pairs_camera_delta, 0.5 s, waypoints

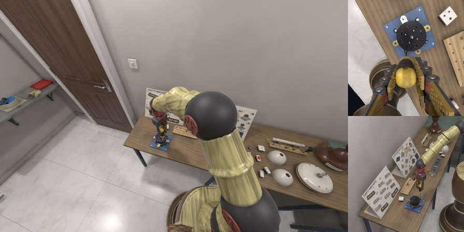R -88 115 844, 0 65 76, 64 -59 49, 31. Base. Camera 958, 0 -64 -77

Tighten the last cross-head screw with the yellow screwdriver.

position x=+2 y=+2 z=-1 rotation rx=+0.2 ry=-41.1 rz=-48.5 grip=-9 | base forward=+0 left=+0 turn_left=+0.0
